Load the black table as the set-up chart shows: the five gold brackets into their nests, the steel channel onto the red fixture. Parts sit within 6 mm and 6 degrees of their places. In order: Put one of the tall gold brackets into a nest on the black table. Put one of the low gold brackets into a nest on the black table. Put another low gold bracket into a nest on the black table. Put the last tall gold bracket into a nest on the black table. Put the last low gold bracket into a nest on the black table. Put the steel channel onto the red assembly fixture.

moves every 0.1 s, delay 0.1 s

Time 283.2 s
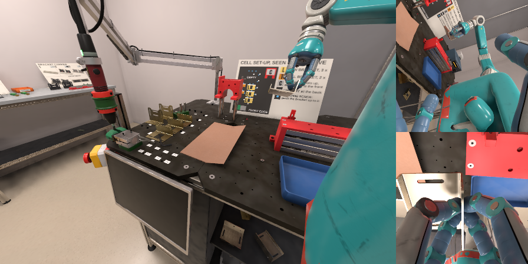C527 R576518357474592471531479407000t500495622i507500622m500507622r494500623e625476311 L420488256570500571469410530084t500549624i596500609m500452623r404500609e383479147 E454528

R457489470488504508500t499528475m498462459 L507499505490500490500m500498500
R456489471488504507500t499528475m498462459 L507499506491500490500t500504500m500486502
R456489471488505507500t499528475m498462459 L507499506491500490500
R456488471488505507500t499528475m498462459e492501510 L506498506490500491500
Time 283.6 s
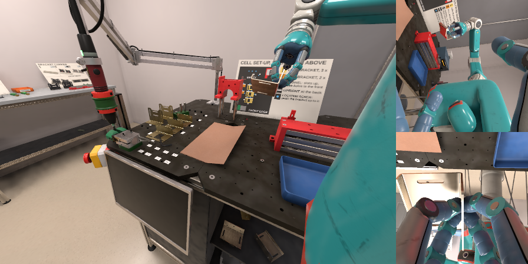C527 R556513345461582458528467410000t500495622i507500622m500507622r494500623e623475314 L422488259570500571457421543073t500546624i596500609m500459622r404500609e382478150 E454528

R456488471487504508500t499528475m498462459 L506498506490501491500
R456489471487504508500t499528475m498462459 L507498506491500490500
R456489471487504507500t499528475m498462459 L506499506491500490500
R456489471487504506500t499528475m498462459 L506499505491500491500
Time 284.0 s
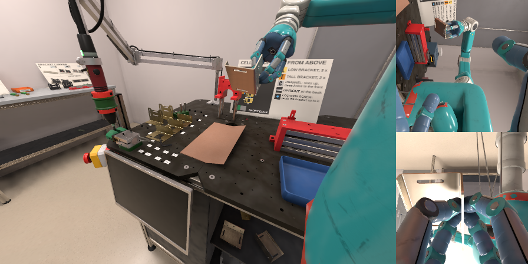C527 R534508331450567446527453416000t500495622i507500622m500507622r494500623e620474318 L425488262570500571445437555080t500546623i595500610m500454623r405500610e381477153 E454528

R457489472488504506500t499528475m498462459 L506499505490500491500
R458489473488504507500t499528475m498462459 L506498506491500491500
R461490475489504506500t499528475m498462459e481489516 L506499505492500491500
R464491479490504505500t499528476i464499461m498462460e482511517 L506499505492500492500
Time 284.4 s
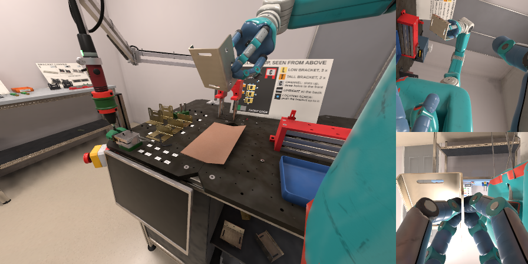C527 R515504319442552437529441425000t500495622i507500622m500507622r494500623e613468325 L428488265570500571437453562080t500546623i595500610m500453623r405500610e380477156 E454528

R465491480490503505500t499528476i464499461m498462460e483529518 L506498504492500492500
R462491477489503506500t499528476i464499461m498462460 L507498505492500492500
R458490474488503506500t499528475m498462459 L506498505491500491500
R455489472487502506500t499528475m498462459 L506499505491500491500
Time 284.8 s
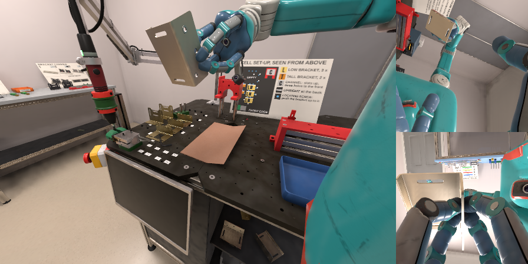C527 R499500309436537432531432434000t500495622i507500622m500507622r494500623e604476333 L430488267570500571432469567080t500546623i595500610m500453623r405500610e380476159 E454528

R454488471487502507500t499528476i464499461m498462460r540499455 L506499506491501491500
R455489471487502507500t499528476i464499461m498462460 L507499506490501490500
R455489471487502506500t499528476i464499461m498462460 L507499506490500490500
R455489472488502506500t499528475m498462459r540499454 L507498505491500491500
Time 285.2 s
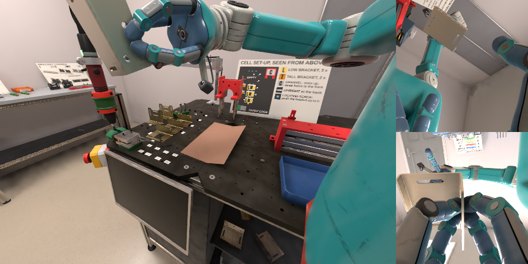C527 R479496297433517428536423447000t500495622i507500622m500507622r494500623e588492341 L433489269571500571430489570080t500546623i595500610m500453623r405500610e379475163 E454528

R456489473488501506500t499528476i464499461m498462459r540499454 L507498505491500490500
R462492475490501505500t499528476i464499461m498462459r540499454 L507498506490500490500
R470495477492501503500t499528476i464499461m498462459r540499454 L507499506490500491500
R483497485496501502500t499528476i464499461m498462459r540499454 L505499503494500494500
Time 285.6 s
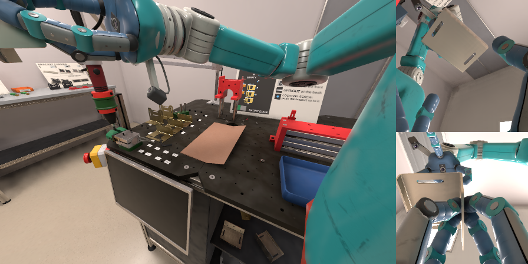C527 R463492286432501427542419460000t500495622i507500622m500507622r494500623e567503343 L435489272571500571429507570080t500546623i595500610m500453623r405500610e379475166 E454528

R494498494t499528476i464499461m498462459r540499454
Rt498528476i464499461m498462459r540499454
Rt498528476i464499461m498462459r540499454
Rt498528476i464499461m498462459r540499454 L501498500
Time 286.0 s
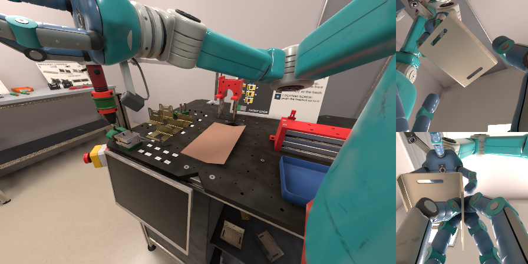C527 R456491281431496428543418463000t500495622i507500622m500507622r494500623e561505343 L437489273571500571430517569080t500546623i595500610m500453623r405500610e379474168 E454528

Rt498528476i464499461m498462459r540499454 L509499506500499499500
Rt498528476i464499461m498462459r540499454 L520500513501498499500t500497500m500502500
Rt498528476i464499461m498462459r540499454 L523500516t500495500m500505500
Rt498528476i464499461m497462459r540499454 L519499516501499499500t500495500
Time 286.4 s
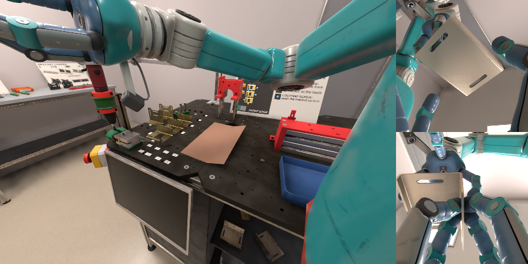C527 R456491281431496428543418463000t500495622i507500622m500507622r494500623e561505343 L442489277569499572429517569078t500545623i595500610m500454623r405500610e379477171 E454528

Rt498528476i464499461m497462459r540499454 L512498511t500495500m500505500
Rt498528476i464499461m497462459r540499454 L506499505500500500500t500495500m500505500
Rt498528476i464499461m497462459r540499454 Lt500495500m500505500
Rt498528476i464499461m497462459 Lt500495500m500505500
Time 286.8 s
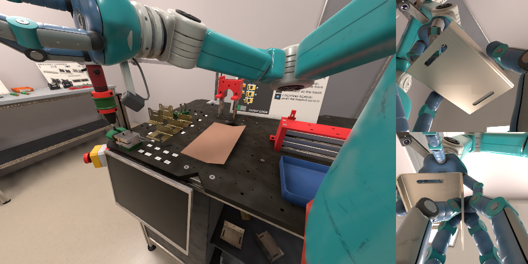C527 R456491281431496428543418463000t500495622i507500622m500507622r494500623e561505343 L446489281569498572429517568066t500539623i595500610m500460623r405500610e379481178 E454528

Rt498528476i464499461m497462459 Lt500495500m500505500
Rt498528476i464499461m497462459 Lt500500499m500506500
Rt498528476i464499461m497462459 Lt500488497i500500499m500517496r500500499
Rt498528476i464499461m497462459 Lt500474490i498500502m500535485r502500502
Rt499524481i467499469m498466467r537499462 Lt500463481i496500504m500547470r504500504
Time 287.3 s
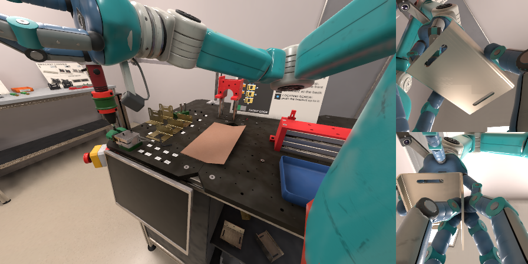C527 R456491281431496428543418463000t500495622i507500622m500507622r494500623e561505343 L446489281569498572429517568060t500537623i595500610m500464624r405500610e379481178 E454528

Rt499511493i484499489m498483489r519499487 Li495500504m500547470r505500504
R501498500t500499500i501500500m500501500r499500500 Lt500464481i494500504m500548469r506500504
R502498501t500498500i502500500m500502500r498500500 Li495500504r505500504
R503498502t500498500i503500500m500503500r497500500 L500498498t500465482i494500504r506500504
R511498509t500497499i503500499m500503499r497500499 L491498489i494500504r506500504
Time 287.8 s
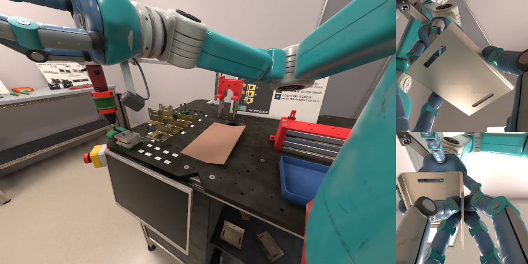C527 R457491282431496428543418463004t500492623i509500622m500509623r492500623e562505343 L446490281569498572429517568057t500534622i587500616m500464623r413500616e379481178 E454528

R520498519t500490500i510500500m500510500r489500500 L480498476498500500500i497500502r503500502e498481470
R528498527t500489500i510500500r489500500 L475498463493500501500i498500501r502500501
R532498531t500492501i507500502e538506489 L476497455488500502500
R534498532i503500501r496500500e537504488 L479497451485500502500
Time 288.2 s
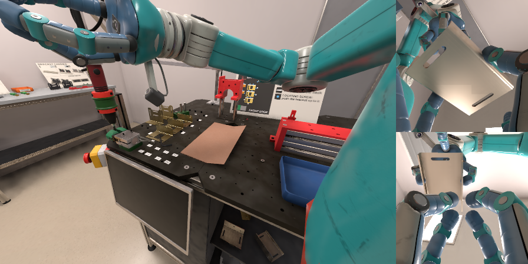C527 R464491289431496428543418463019t500484623i516500622m500516622r484500623e572506342 L439490272569502572429520567057t500534622i583500619m500464623r417500619e379474167 E454528

R532498531e534500489 L482497449484500502500i498500501r502500501
R528498527e527497491 L483497448484499502500
R522498522e521496493 L483497449484498502500i497500501r503500501
R514498513 L483498449484498502500
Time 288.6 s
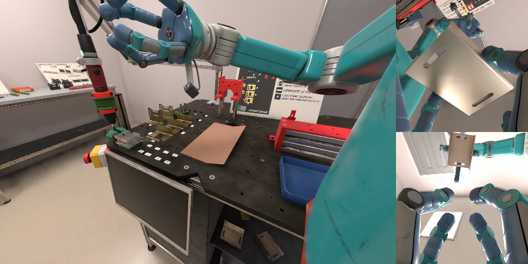C527 R476491301430496428543418463026t500480623i519500623m500520623r480500623e586506337 L431490254568517571428531562057t500534622i582500619m500464623r418500619e386455145 E454528

L483498448484498503500i497500501r503500501
L483498448484497503500i496500502r504500502
L483498449484497503500
L483497450484497503500
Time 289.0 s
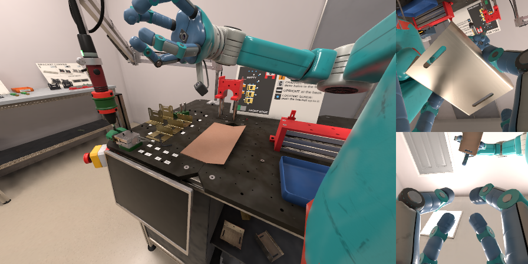C527 R481491306431496428543418463027t500480623i519500623m500520623r480500623e589505336 L422490229564538567423543548057t500534622i578500621m500464623r422500621e400450125 E454528

L483497451485496503500
L485498457487496502500
L488498465489497502500
L492498478493498502500
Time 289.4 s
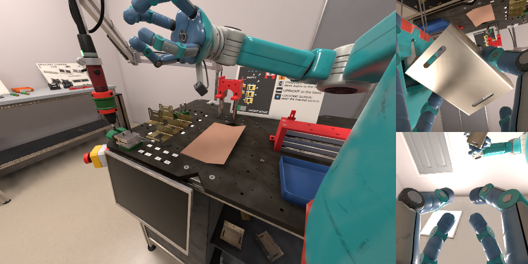C527 R481491306431496428543418463027t500480623i519500623m500520623r480500623e589505336 L415490209558553561419548534057t500534622i575500622m500464623r425500622e414450111 E454528

hold
L499499499499500500500
hold
hold
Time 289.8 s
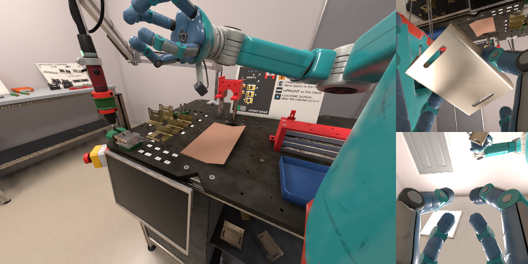C527 R481491306431496428543418463027t500480623i519500623m500520623r480500623e589505336 L413490203556558559418549530057t500534622i575500622m500464623r425500622e418450109 E454528

hold
B498500497
B491500486
B482501467
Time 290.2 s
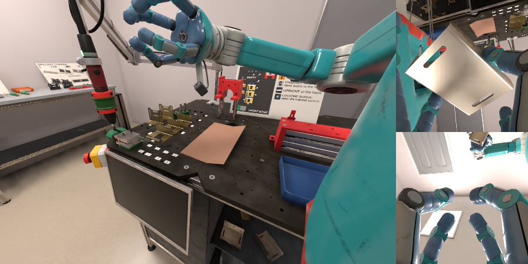C527 R481491306431496428543418463027t500480623i519500623m500520623r480500623e589505336 L413490203556558559418549529057t500534622i575500622m500464623r425500622e418450109 E454528

R504497497 B473501450
R504498498 L503497498 B467499442
L501498500 B466498437
B469498435
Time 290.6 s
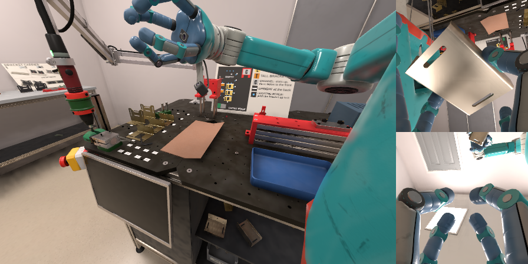C527 R481491306431496428543418463027t500480623i519500623m500520623r480500623e589505336 L413490203556558559418549529057t500534622i575500622m500464623r425500622e417450109 E454528

B476497442
B487496459
hold
L498499502
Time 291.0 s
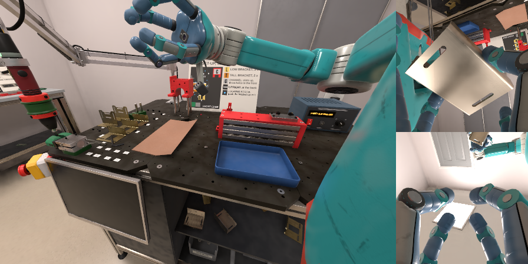C527 R481491306431496428543418463027t500480623i519500623m500520623r480500623e589505336 L413490203556558559418549529057t500534622i575500622m500464623r425500622e417450110 E454528

R498498500 L499499499
R501497496
hold
hold
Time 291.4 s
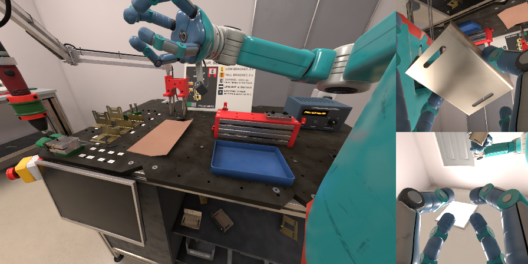C527 R481491306431496428543418463027t500480623i519500623m500520623r480500623e589505336 L413490203556558559418549529057t500534622i575500622m500464623r425500622e417450109 E454528

hold
hold
hold
B500500500
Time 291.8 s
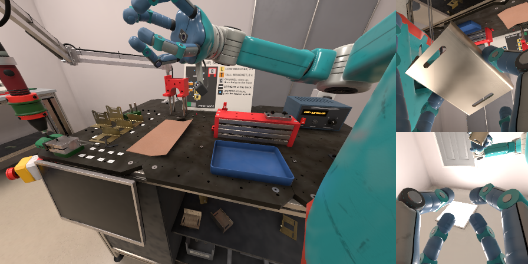C527 R481491306431496428543418463027t500480623i519500623m500520623r480500623e589505336 L413490203556558559418549529057t500534622i575500622m500464623r425500622e418450109 E454528

R500499500 L500499500 B500500499
B501500496
B501500492
B500500487
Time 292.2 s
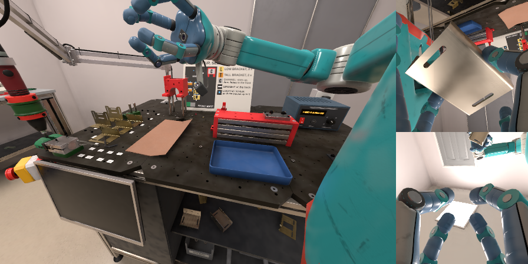C527 R481491306431496428543418463027t500480623i519500623m500520623r480500623e589505336 L413490203556558559418549529057t500534622i575500622m500464623r425500622e418450109 E454528

B500499482
B500499478
B499498474
R500499501 B498498469
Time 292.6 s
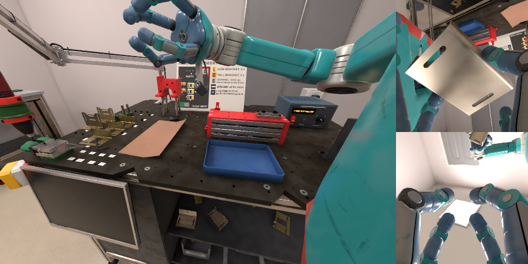C527 R481491306431496428543418463027t500480623i519500623m500520623r480500623e589505336 L413490203556558559418549529057t500534622i575500622m500464623r425500622e417450109 E454528

L500498500 B498497463
B498497459
B498496455
B498495450
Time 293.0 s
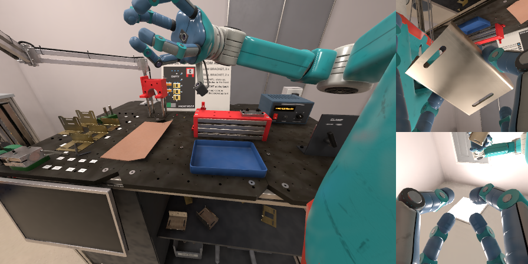C527 R481491306431496428543418463027t500480623i519500623m500520623r480500623e589505336 L413490203556558559418549529057t500534622i575500622m500464623r425500622e417450109 E454528

R501499500 B498494446
B498493442
L501499501 B497492439
B496491435
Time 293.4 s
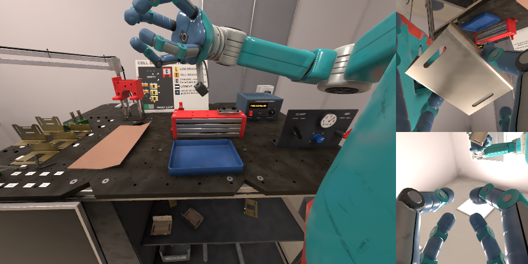C527 R481491306431496428543418463027t500480623i519500623m500520623r480500623e592505334 L413490203556558559418549529057t500534622i575500622m500464623r425500622e415450111 E454528

L500498500 B496490431
B497488427
B496487425
B495486423
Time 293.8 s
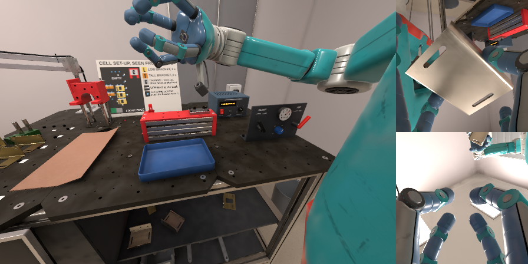C527 R481491306431496428543418463027t500480623i519500623m500520623r480500623e589505336 L413490203556558559418549529057t500534622i575500622m500464623r425500622e417450110 E454528

R501498499 B495485420
B495483418
B494481417
B493480414
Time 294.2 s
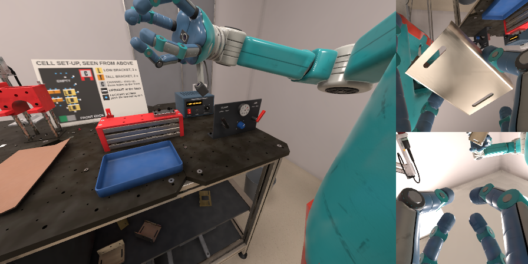C527 R481491306431496428543418463027t500480623i519500623m500520623r480500623e590505336 L413490203556558559418549529057t500534622i575500622m500464623r425500622e417450110 E454528

B493478412
L501498500 B493476411
R501499502 B492475409
B492473406
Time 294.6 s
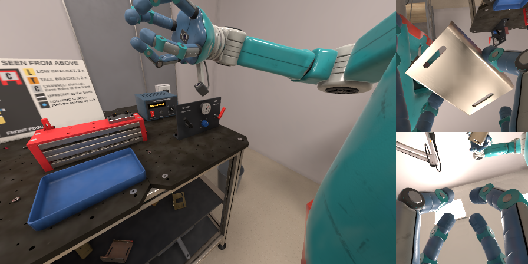C527 R481491306431496428543418463027t500480623i519500623m500520623r480500623e590505336 L413490204556558559418549529057t500534622i575500622m500464623r425500622e417450109 E454528

B492470407
L500499501 B492468410
B492466406
B493464400
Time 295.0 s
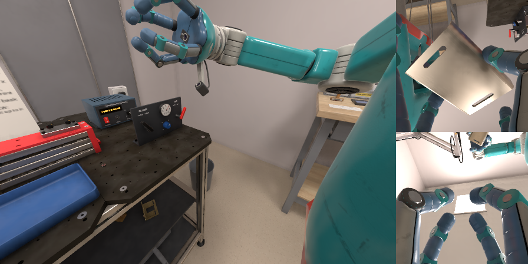C527 R482491306431496428543418463027t500480623i519500623m500520623r480500623e590505335 L413490204556558559418549529057t500534622i575500622m500464623r425500622e417450109 E454528

B495462399
B496460396
B498459394
B500457394
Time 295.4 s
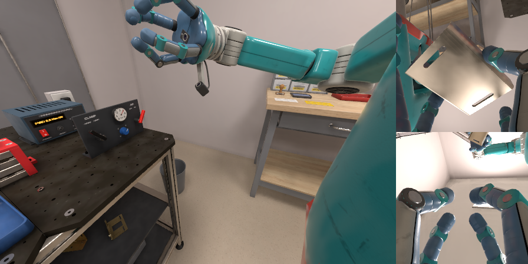C527 R482491306431496428543418463027t500480623i519500623m500520623r480500623e590505335 L413490204556558559418549529057t500534622i575500622m500464623r425500622e417450109 E454528

L500498502 B502455406
B502456420
Lt500465483m500548468 B502454430
B501451439
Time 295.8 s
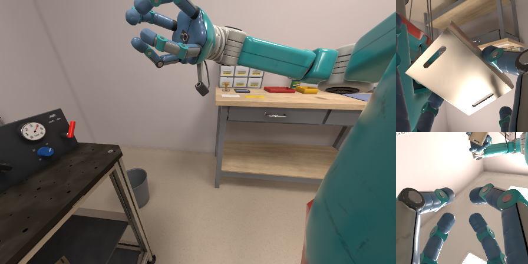C527 R482492306431496428543418463027t500480623i519500623m500520623r480500623e593505332 L413490204556558559418549529057t500534622i575500622m500464623r425500622e413450112 E454528

L501498500 B500450434
B499449426
R500499500 B500447428
B500445438
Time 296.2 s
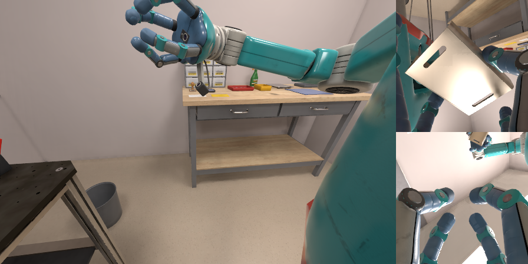C527 R482491306431496428543418463027t500480623i519500623m500520623r480500623e593505333 L413490204556558559418549529057t500534622i575500622m500464623r425500622e413450113 E454528

B499444443
L501498499 B499442448
B499440451
B498439453
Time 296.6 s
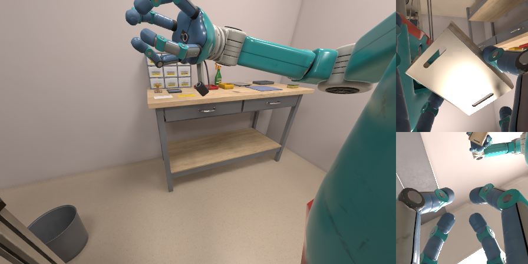C527 R482491306431496428543418463027t500480623i519500623m500520623r480500623e590505336 L413490204556558559418549529057t500534622i575500622m500464623r425500622e417450110 E454528

B497437457
B497436460
B497434463
B497433465
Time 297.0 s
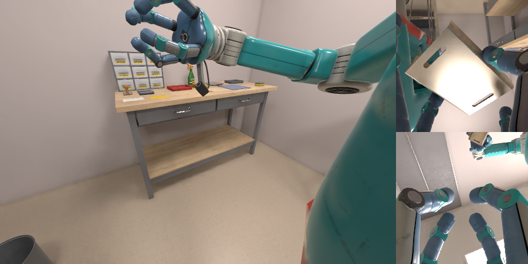C527 R482491306431496428543418463027t500480623i519500623m500520623r480500623e592505334 L413490204556558559418549529057t500534622i575500622m500464623r425500622e415450112 E454528

B496432470
B496431476
L501498498 B495430474
B495429470
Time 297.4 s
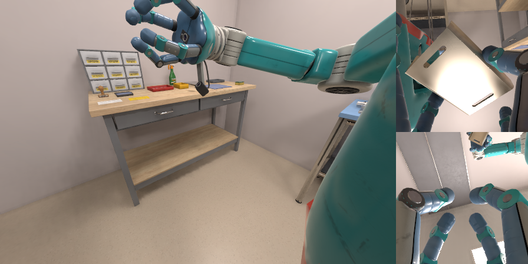C527 R482491306431496428543418463027t500480623i519500623m500520623r480500623e590505335 L413490204556558559418549529057t500534622i575500622m500464623r425500622e417450109 E454528

B495428473
B496427479
B496426491
B496425500
